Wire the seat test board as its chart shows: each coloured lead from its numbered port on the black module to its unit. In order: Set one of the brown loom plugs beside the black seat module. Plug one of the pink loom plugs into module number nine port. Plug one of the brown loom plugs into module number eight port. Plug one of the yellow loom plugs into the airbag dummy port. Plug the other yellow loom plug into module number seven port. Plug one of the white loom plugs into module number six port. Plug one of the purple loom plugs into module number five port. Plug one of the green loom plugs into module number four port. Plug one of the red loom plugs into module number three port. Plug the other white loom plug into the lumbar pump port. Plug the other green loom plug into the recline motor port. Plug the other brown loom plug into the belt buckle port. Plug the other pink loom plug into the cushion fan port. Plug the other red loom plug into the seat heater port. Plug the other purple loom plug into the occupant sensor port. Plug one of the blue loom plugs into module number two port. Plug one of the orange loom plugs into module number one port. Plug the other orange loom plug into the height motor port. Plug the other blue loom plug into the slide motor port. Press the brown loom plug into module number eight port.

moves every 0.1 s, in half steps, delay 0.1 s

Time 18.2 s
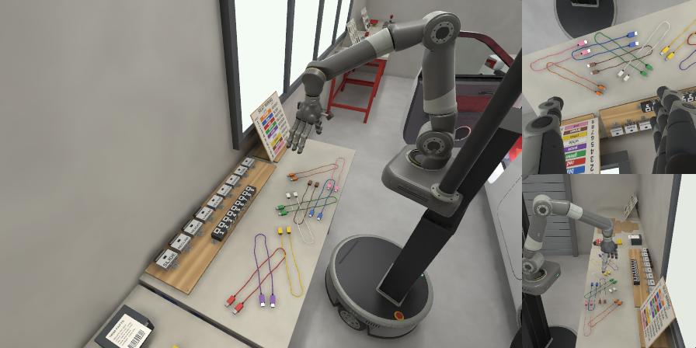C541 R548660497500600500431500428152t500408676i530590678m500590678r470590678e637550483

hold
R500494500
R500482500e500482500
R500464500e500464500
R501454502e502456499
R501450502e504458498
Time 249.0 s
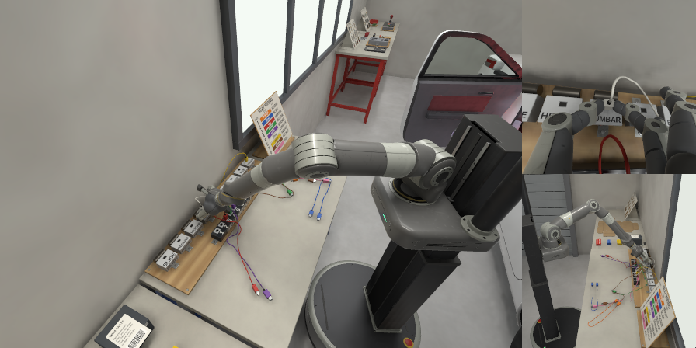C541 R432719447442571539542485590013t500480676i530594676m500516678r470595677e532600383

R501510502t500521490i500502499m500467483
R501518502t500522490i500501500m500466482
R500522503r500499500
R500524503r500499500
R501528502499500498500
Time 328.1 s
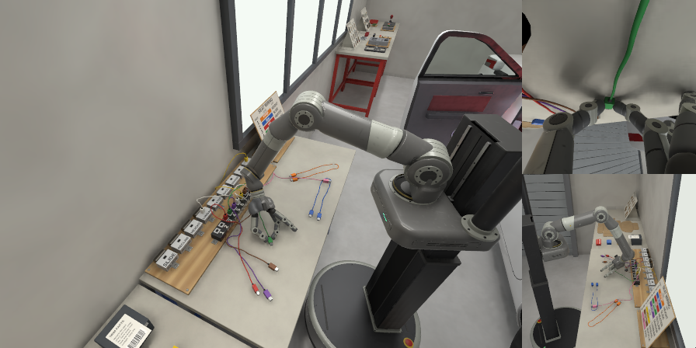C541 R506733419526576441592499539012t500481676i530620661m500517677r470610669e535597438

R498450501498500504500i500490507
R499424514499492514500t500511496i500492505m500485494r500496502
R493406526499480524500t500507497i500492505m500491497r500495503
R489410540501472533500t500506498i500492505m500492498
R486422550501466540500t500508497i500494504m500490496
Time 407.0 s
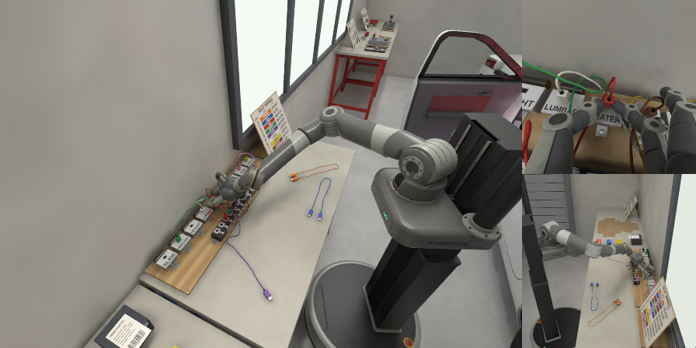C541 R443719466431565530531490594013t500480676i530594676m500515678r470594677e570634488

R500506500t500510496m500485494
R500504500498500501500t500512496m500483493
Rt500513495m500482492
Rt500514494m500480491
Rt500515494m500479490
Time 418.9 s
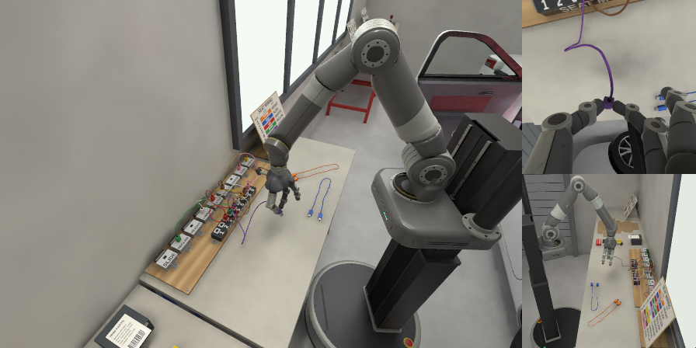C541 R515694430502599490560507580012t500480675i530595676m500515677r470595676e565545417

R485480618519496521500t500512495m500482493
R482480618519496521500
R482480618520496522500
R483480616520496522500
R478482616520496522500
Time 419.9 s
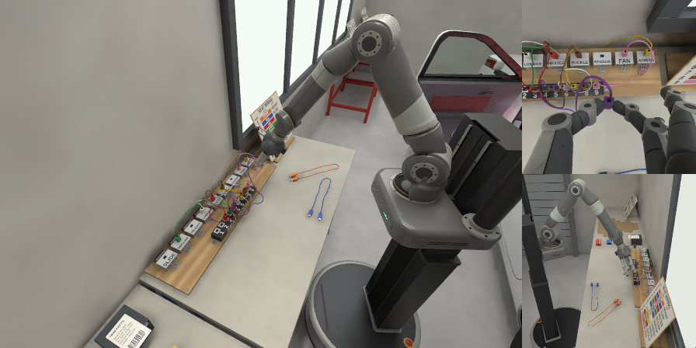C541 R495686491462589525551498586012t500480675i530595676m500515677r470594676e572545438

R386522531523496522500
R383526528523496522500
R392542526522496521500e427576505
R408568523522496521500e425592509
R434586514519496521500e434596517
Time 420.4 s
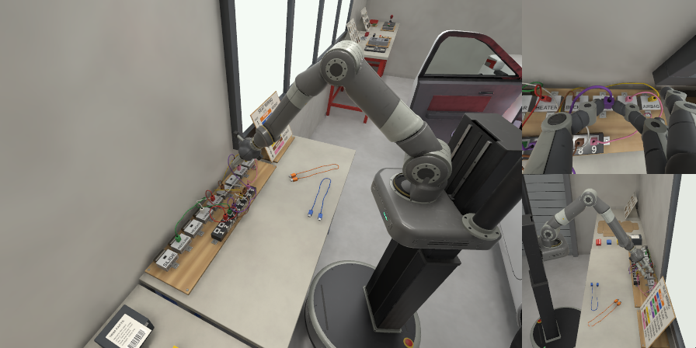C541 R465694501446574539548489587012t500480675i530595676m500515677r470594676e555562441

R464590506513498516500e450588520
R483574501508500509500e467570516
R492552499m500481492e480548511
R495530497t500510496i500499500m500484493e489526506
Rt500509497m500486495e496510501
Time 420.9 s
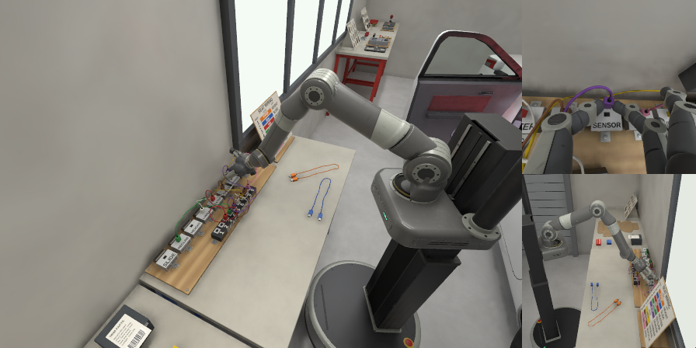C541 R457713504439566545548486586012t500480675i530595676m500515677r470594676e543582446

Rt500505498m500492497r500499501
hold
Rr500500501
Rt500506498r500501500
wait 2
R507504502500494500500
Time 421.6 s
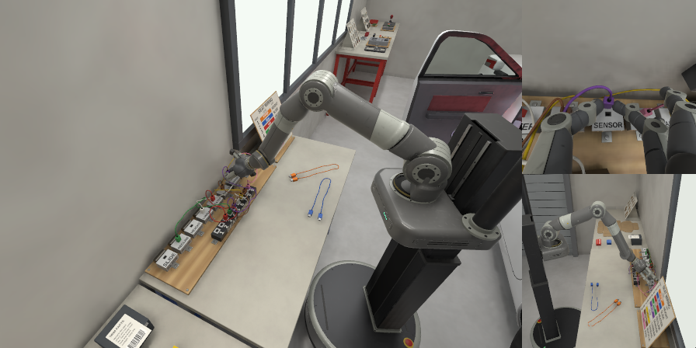C541 R457714503439565545548486586013t500479676i530594676m500516677r470594677e543584446

R514506504500486500500
R518506509501484502500t500507498i500501500m500491497
R516508507501486502500t500508498m500489496
R510512502500490500500t500509497m500487495
R503512500t500511496m500485494
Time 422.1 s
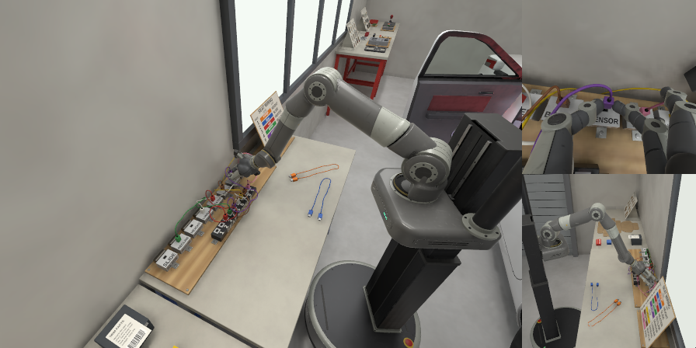C541 R461716504434565538539485591013t500479676i530595676m500515677r470595677e547584455

R500510500t500509497m500487495
R500508500t500506498i500499500m500492497r500499500
R500508500
R500510500
R502510499r500501500
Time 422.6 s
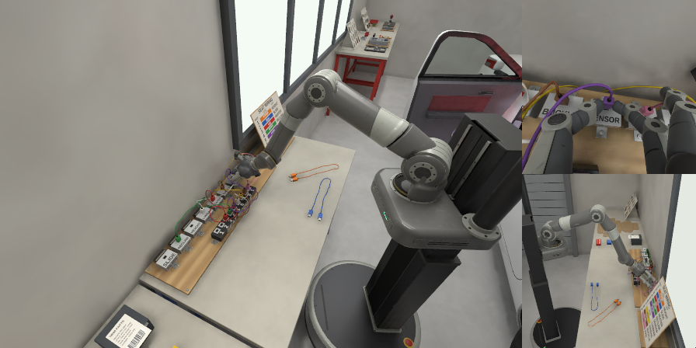C541 R461718504434565538538485592013t500479676i530594676m500516677r470594677e548586457

R502508499t500507498m500490497
R500506500
Rt500508497m500488496
Rt500509497m500486495
Rt500511496m500484494
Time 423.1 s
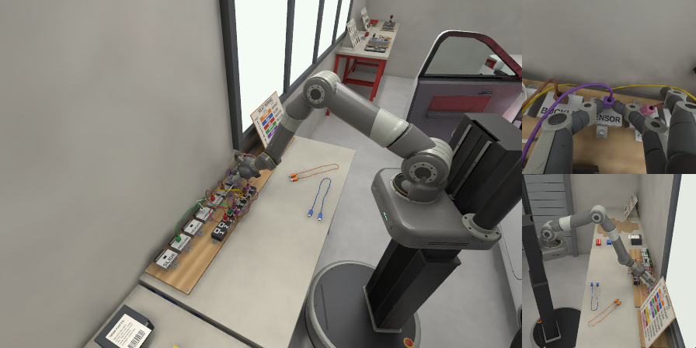C541 R461720504434565538538485592013t500479676i530594676m500516678r470595677e547587457

Rt500512496m500482493
R500504500t500513495m500480492
Rt500516493i500501500m500476489r500501499
R500510500t500522490m500468483
R498518501t500523489m500467482
R498522501t500523490
R498524501r500499500
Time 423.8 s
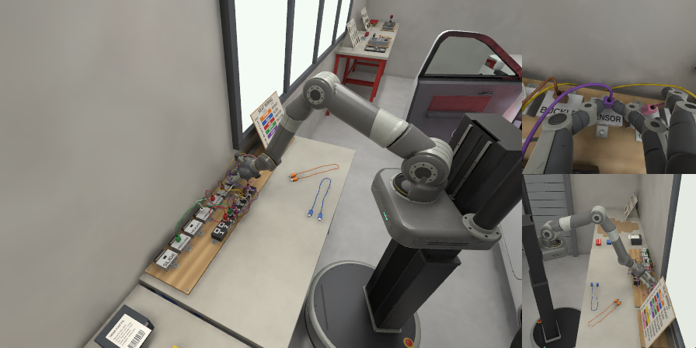C541 R461720504434565538537485592011t500480675i530596676m500515677r470595676e547588457

R498528501
R498530501
R498522501
hold
hold
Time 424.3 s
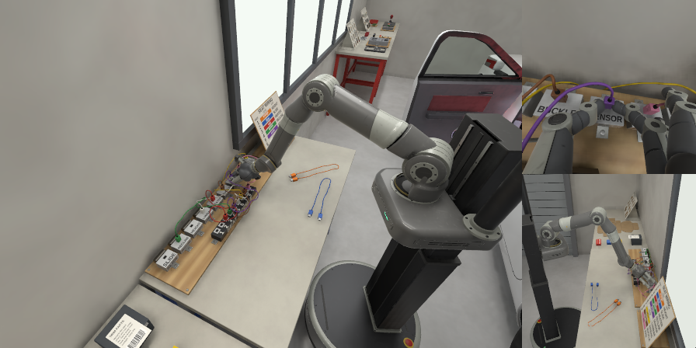C541 R461722504433564538537485592011t500481675i530596676m500515677r470594676e546590458

R498510501
R500500500500500497500t500522490m500467483r500501500
R500500500t500516493i500506497m500475488r500508496
Rt500506498i500517490m500492497r500520489
Rt500498501i500521487m500504501r500523486
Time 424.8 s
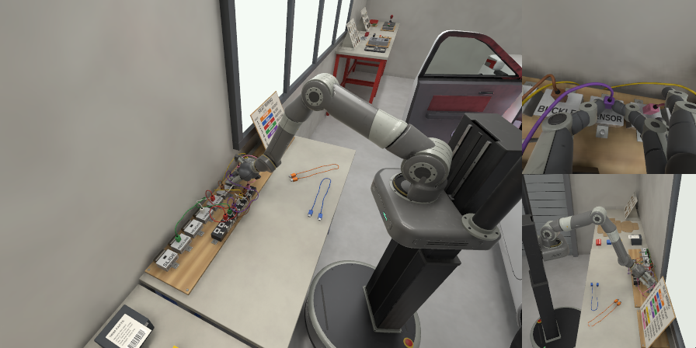C541 R461722504434565538537484592011t500481675i530597676m500515677r470596675e547589457

R500500500t500497501i500521486m500505501r500520487
R507494497t500497501i500520484m500505501r500513490
R517486492500502500500t500495500i500516486m500506500r500508494
R529484485500508500500t500496500i500505495m500503500
R538484477500516500500t500498500i500499501
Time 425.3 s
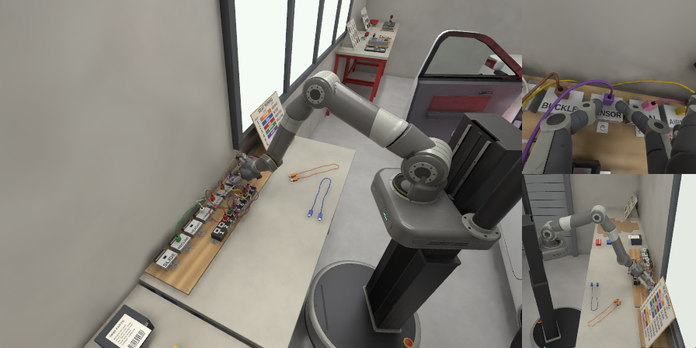C541 R463720503434565539539485591023t500476676i530628654m500522678r470624658e547587457

R545480473500524500500e483464441
R550468473500528500500i500498502
R551446474500518500500
R549428478499508498500i500499501
R553422480485514494500
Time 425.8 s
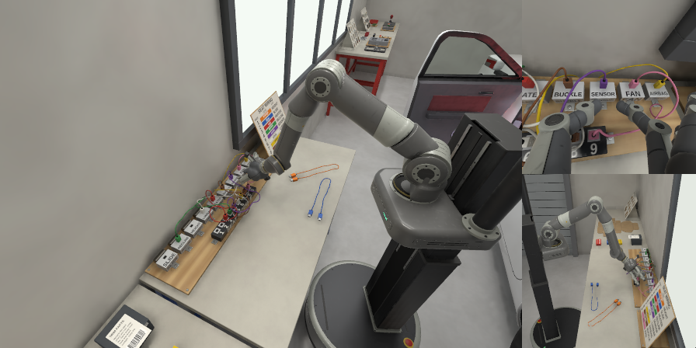C541 R477710496442565549554485583024t500475676i530625657m500523678r470625657e547575444

R557428475470522488500
R563440470460526486500
R570456466456528484500
R576472464455528485500
R578486463455528485500
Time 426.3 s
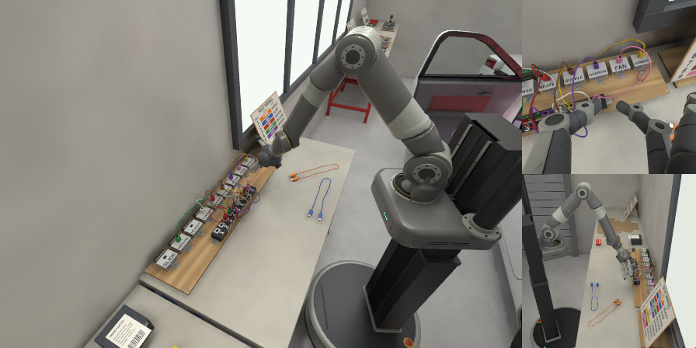C541 R495694488459584537571504570024t500475676i530625657m500523678r470625657e562552435

R579496464455528485500
R579504464455528485500
R582514467455528482500
R580520466455528482500
R579524464455528485500e510508538
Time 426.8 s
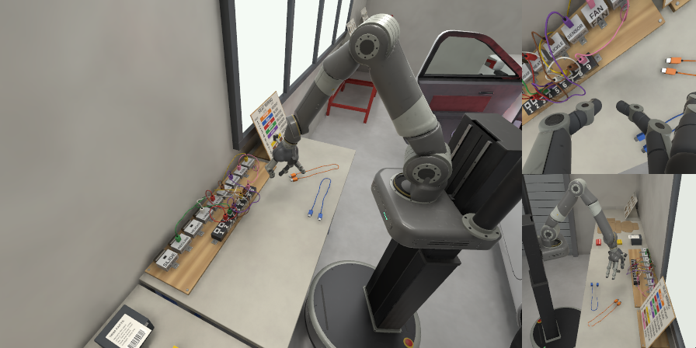C541 R518695477478597507588517543024t500475676i530625657m500523678r470625657e570545434

R580524466455528485500e512512550
R582524467455528485500
R582526467455528485500
R580528466455528485500
R580528466455528485500
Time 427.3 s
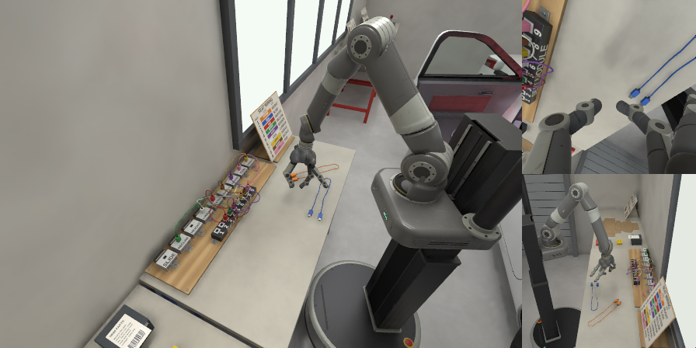C541 R540702466487595471598516509024t500475676i530625657m500523678r470625657e573548445

R577536468453528487500
R570548472455528485500
R549560484462524487500
R523564494471516493500
R507552497483508495500
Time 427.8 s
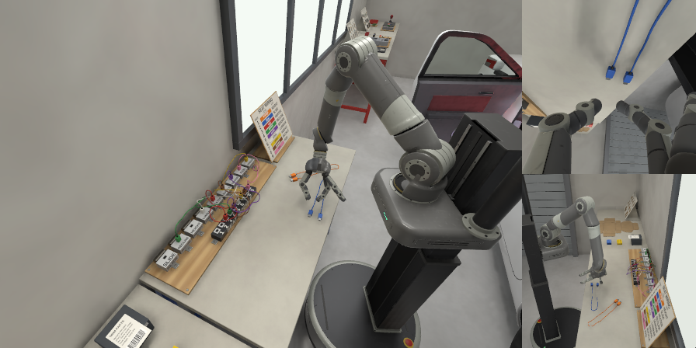C541 R557715459486579440598502480024t500475676i530625657m500523678r470625657e572565466

R502534499
R502516499
hold
R500500500
hold
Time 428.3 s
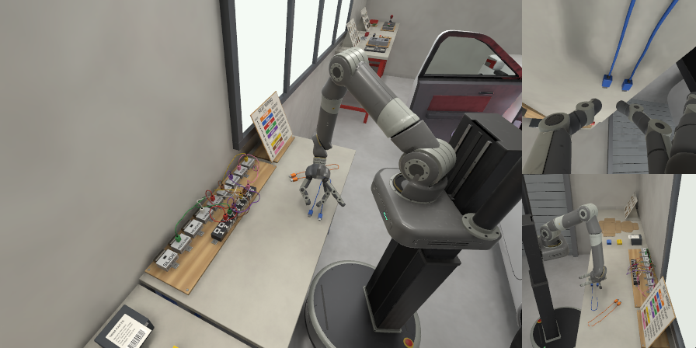C541 R558721458486576436598500478024t500475676i530625657m500523678r470625657e570574472

hold
R500500500
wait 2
R500512500
R500526500
R500534500
R501538502e499530518
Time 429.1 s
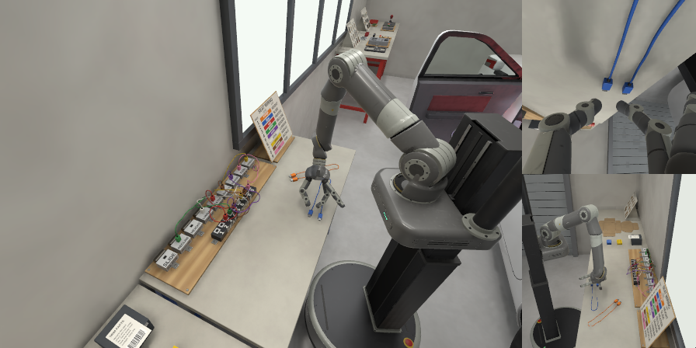C541 R558724458486576436598500478024t500475676i530625657m500523678r470625657e569577474

R501536502
R502530499
R500522500
R500514500
R500506500
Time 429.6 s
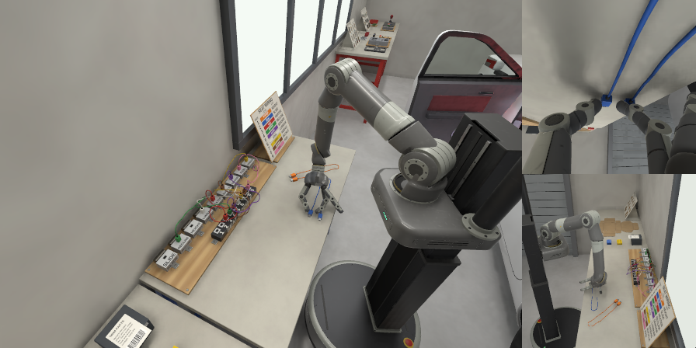C541 R558733459486576436598500478024t500475676i530625657m500523678r470625657e568585478

hold
hold
hold
Rt500505500m500495500
hold
Rt500505500m500495500
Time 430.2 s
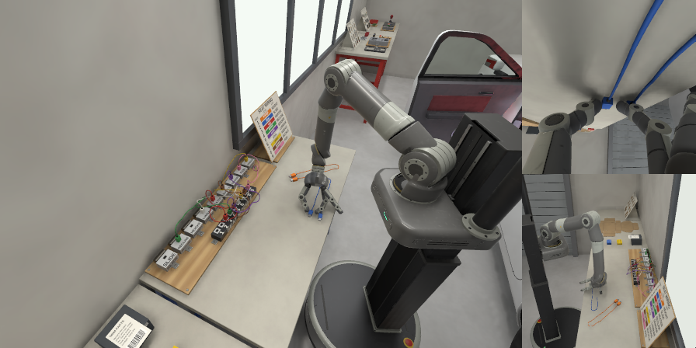C541 R557733459486576436598500478024t500476676i530625657m500523678r470625657e568585478

Rt500505500m500495500
Rt500506500m500495500
Rt500505498i500499501m500493497r500498501
Rt500509496i500495504m500486494r500494505
Rt500513494i500492507m500480491r500493506
Rr500492506
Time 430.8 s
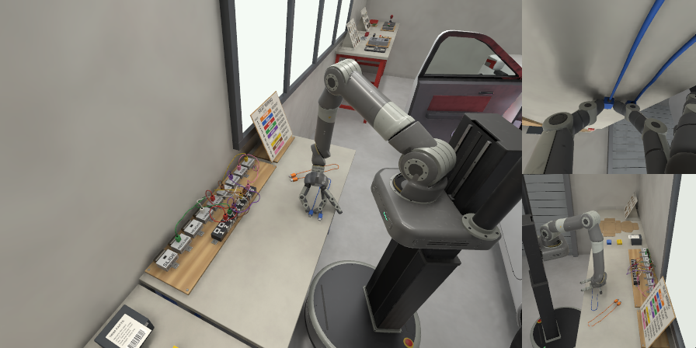C541 R557733459486576436598500478014t500479676i530624658m500516678r470622659e568585478

Rt500514494i500492506m500481492r500492506
Rt500514495i500492506r500492506
Ri500492506r500492505
Ri500492506r500492505
R500488500r500492505
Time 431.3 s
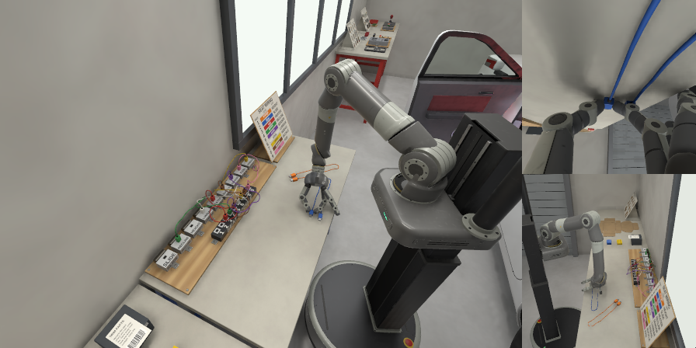C541 R558733459486576436598500478012t500480676i530616665m500516677r470611668e568585478

R500464500r500492505
R486442489509492505500r500492505
R464430468526480510500t500511496m500484494r500493503
R442436447538472513500t500508497i500498501m500489496
R425454432544470516500t500507498m500491497r500497501
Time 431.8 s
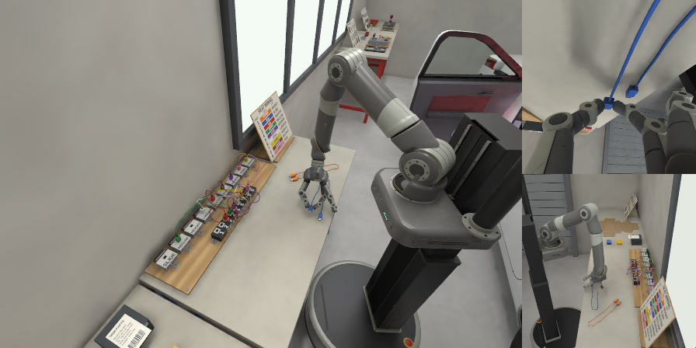C541 R554722456487581443599505485012t500480676i530609670m500516677r470599675e568571468

R417468429545468518500r500497501e495426401
R417474429545468518500t500508497i500498501m500488496r500498501
R415476427545468518500t500510496i500497502m500486495
R414478428545470518500t500511496i500496502m500484494
R412478435547470516500t500513495m500483493
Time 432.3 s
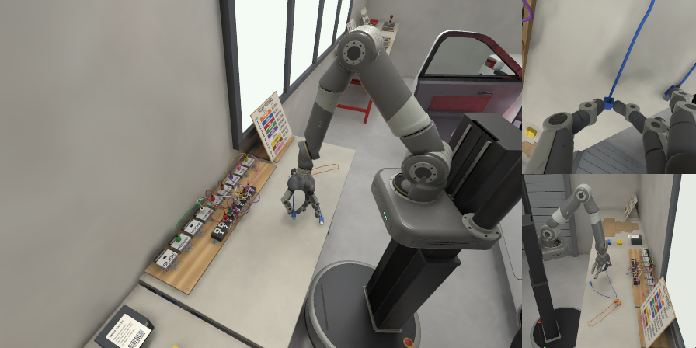C541 R531713438485596478596520522013t500480676i530605672m500516678r470595676e566551441

R406478445547468516500t500514495m500481492
R400476450545468518500i500497501e474498411
R398476457545470518500i500497502e474506413
R397476465545470518500i500496502e470514416
R394478468546468519500e468524423
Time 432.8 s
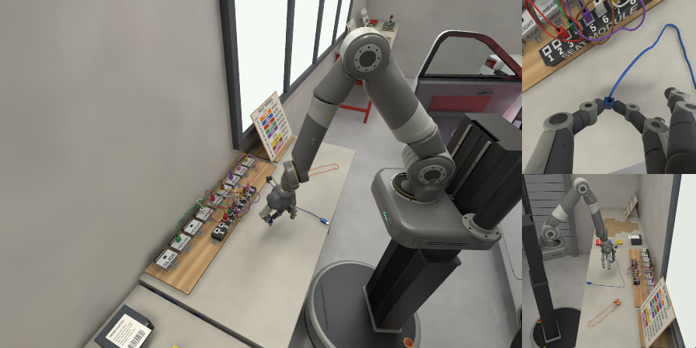C541 R505707424471595513580517557012t500481676i530600674m500516678r470595676e560549416

R394480468546468519500
R395480469546468519500
R393488476546470519500i500499500
R391508486544470519500e449568433
R402530500534476516500e445578454
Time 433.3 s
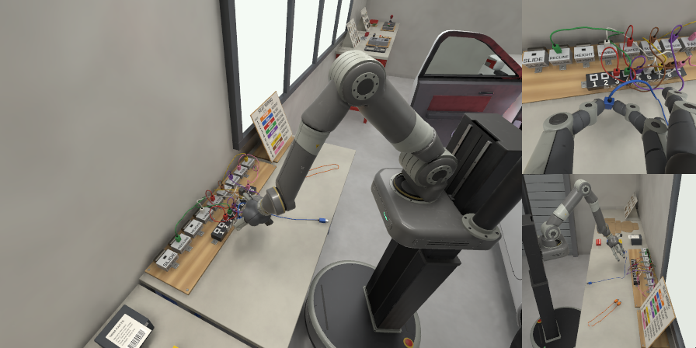C541 R476701416448576539557497582012t500481676i530597676m500516678r470594676e551558396

R426552516518488509500i500498501
R450558527
R469544525
R482526519
R489512522t500511495m500483493
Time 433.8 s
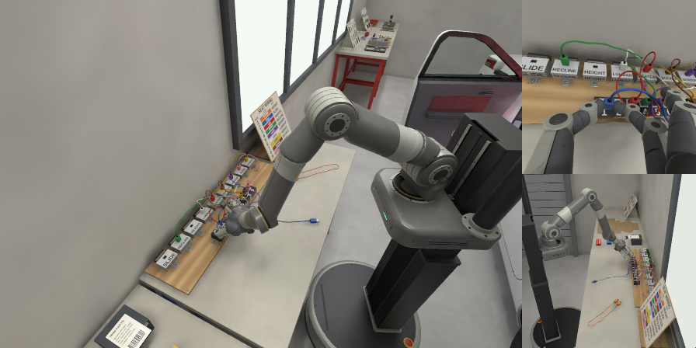C541 R457712419439566544548487587012t500481676i530595676m500516678r470594676e539576391

R490504529t500510496i500499500m500485494
R491500533t500506498m500491497r500499500
R491500530m500492497
R493500523m500491497
R497500515r500501500
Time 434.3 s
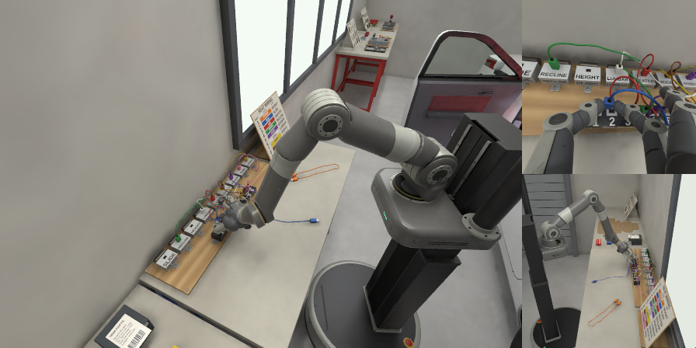C541 R455713426439566544548487587013t500480676i530594677m500517678r470594676e537578396

hold
hold
R500500500
hold
hold
R506510501503492500500
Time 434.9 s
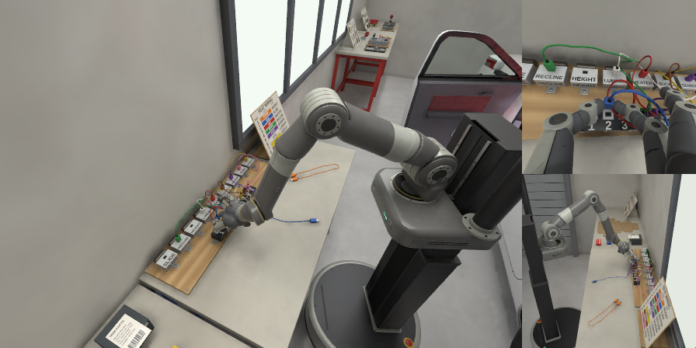C541 R454714428439566544548487587013t500480676i530594677m500517678r470594676e537578397

R510518500504484502500
R508518501503488503500t500507497i500501500m500489496
R504514502501494502500t500509497m500487495
R503510503500500500500t500507497m500489496
R501506507m500491497
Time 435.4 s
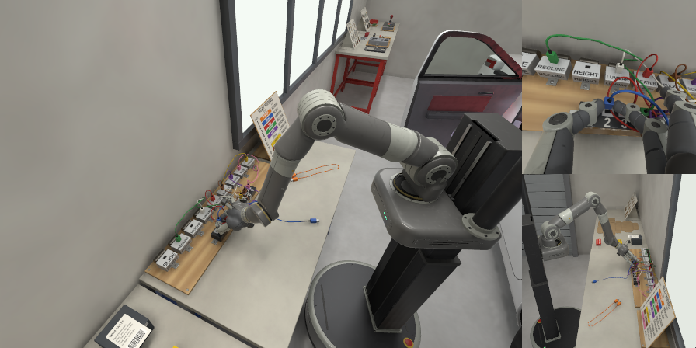C541 R455717428435564540541485590013t500480676i530595677m500517678r470595676e535580400

R498502510
R500500510
R504500505500498500500
R509500498500494500500m500489496
R509498495500494500500m500490497
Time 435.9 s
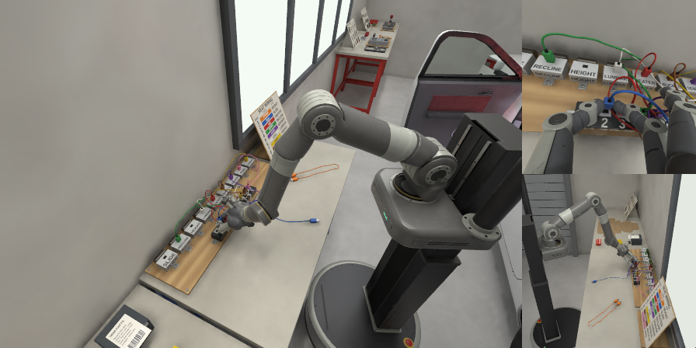C541 R456718430435564540542486590013t500480676i530595677m500517678r470594677e535580401

R506496495500494500500
hold
R502500499
hold
hold
R499500498500508500500
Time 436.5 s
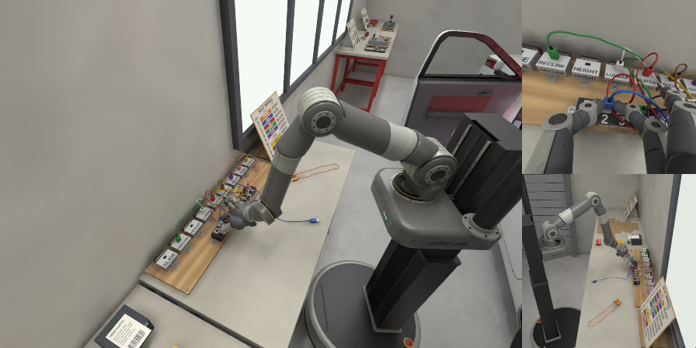C541 R457718429434565538538486591013t500480676i530595677m500517678r470594677e535579403

R497500497500518500500
R498500491503522500500m500489496
R499500493503524500500t500509497m500487495
R499500498502528499500t500510496m500485494
R498500501502532499500t500511496m500483493
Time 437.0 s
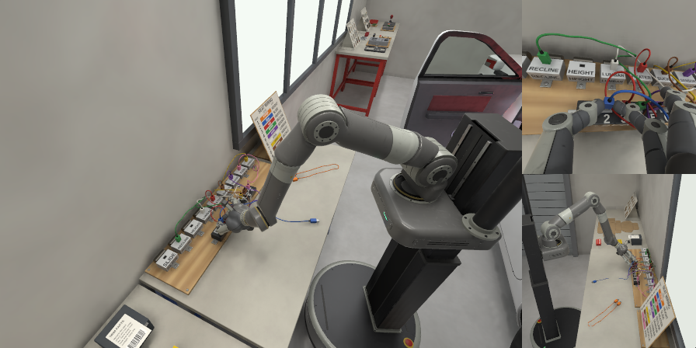C541 R457718428440564548552485584013t500480676i530595677m500517678r470594677e535581394

R500500503500528500500t500513495m500481492
R501502507500522500500t500514495m500480491
R503500513502514499500t500512496m500483493
R504500512502506499500t500510496m500485494
R502502509500502500500t500512495m500483493
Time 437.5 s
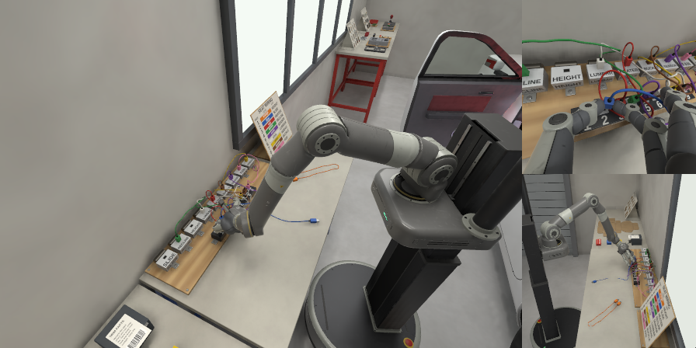C541 R457717430453564561569484571012t500481676i530595677m500516677r470594677e535585389

Rt500510496m500485494
R497500497500492500500t500506498i500499500m500491497r500499500
R497498490500484500500t500507498m500490497
R500498487500474500500t500508497m500488495
R501500489500468500500t500506498m500491497
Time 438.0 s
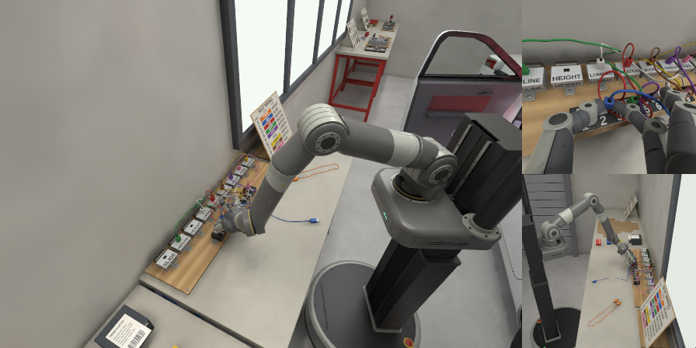C541 R457717430450564558566484574013t500480676i530594677m500517678r470593677e535584389

R500500497500466500500t500507497i500501500m500490496r500501500
R499500506498468501500t500509497m500488496
R499500506498482501500t500510496m500486494
R500498503500494500500t500511496m500484494
Rt500507497i500499500m500490496
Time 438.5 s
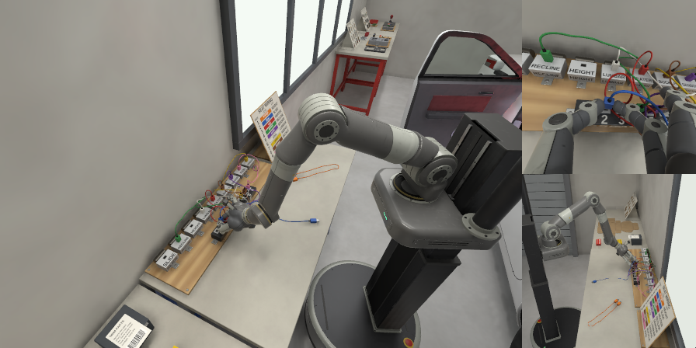C541 R457717429437564544545484588013t500480676i530595677m500516678r470594676e535580395

R500500500t500506498m500491497
hold
hold
Ri500501500
hold
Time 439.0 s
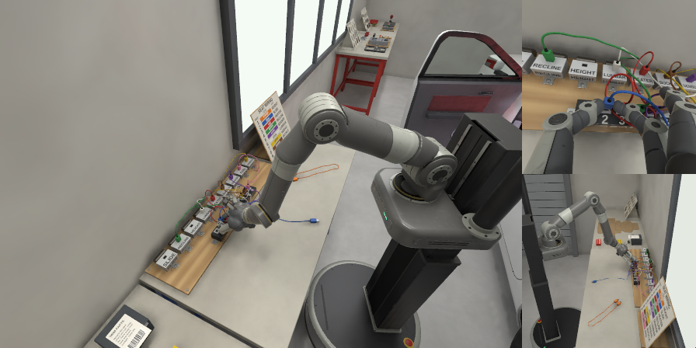C541 R457717429436564543544484589013t500480676i530594677m500516678r470595676e536580396

R497498497505500493500
R495498494510502490500
R492500493512504490500t500507497m500490496
R492502499512504493500t500507498m500491497
R492502506m500490496
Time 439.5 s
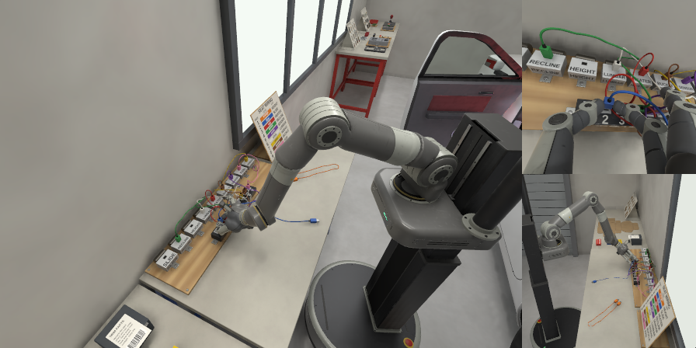C541 R456717428440565548544476587013t500480676i530595677m500516678r470594677e536582389

R495500509m500491497
R499500506
R505500496498500501500
R507500492
R505500493498500501500
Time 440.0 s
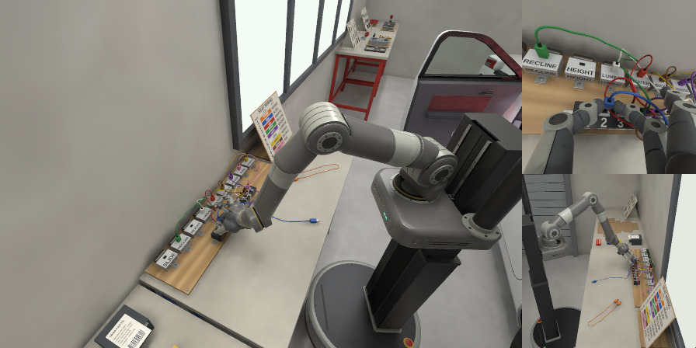C541 R455717429442564550544474586013t500480676i530595677m500516678r470594677e536583388

hold
R502500499
hold
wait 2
R498492494500498500500
R496486485500496500500
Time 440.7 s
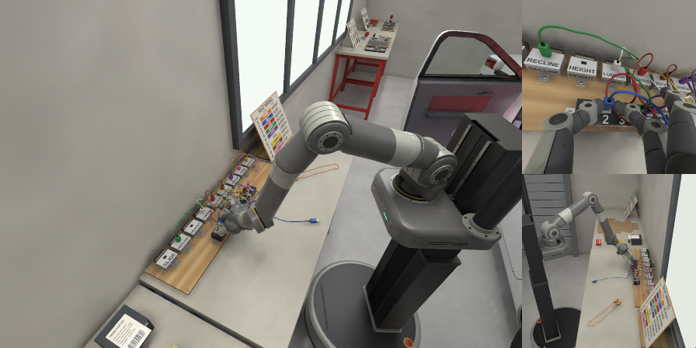C541 R456717428441564549544475586013t500480676i530595677m500517678r470594677e536582388

R495486481497494500500
R494492479496494501500
R493500485491496505500
R495508491483496508500
R500510500479498512500m500490496
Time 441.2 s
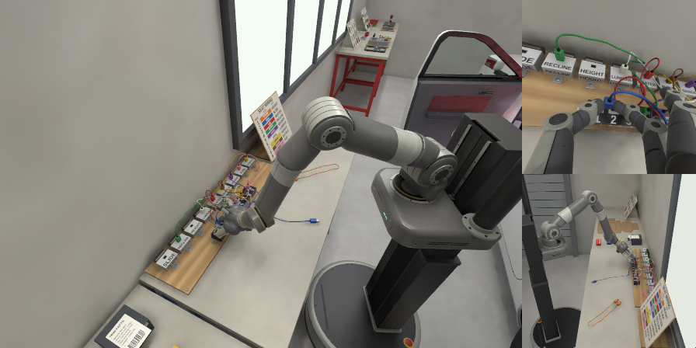C541 R455715423438565544541479589013t500480676i530595677m500517678r470594677e537580389

R503510507477498513500t500509497m500487496
R506508513483498508500t500510496m500485494
R509506518491500505500t500512495m500484493
R511504520t500513495m500482492
R510502522500500500500t500514494m500480491
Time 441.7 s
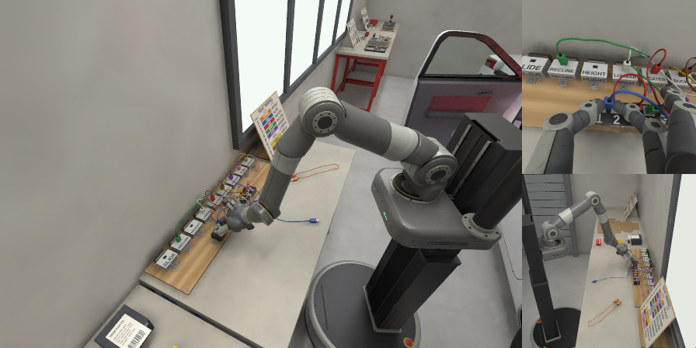C541 R455717425432565534541496591012t500480676i530595677m500516678r470595676e536579402

R508502522503500497500
R505500519505500496500
R502500509506500498500t500512495m500483493
R500498500504500499500t500508497m500489496
Rt500506498m500491497
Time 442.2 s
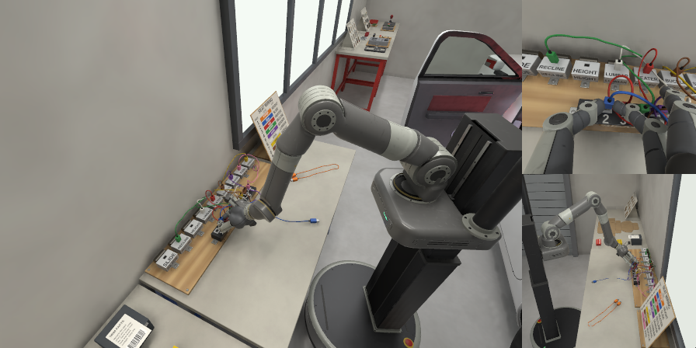C541 R457718429434566535541493591012t500481676i530594677m500516677r470593677e536579403

hold
hold
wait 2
R501502502502498499500
R504504502
R511502507500496500500
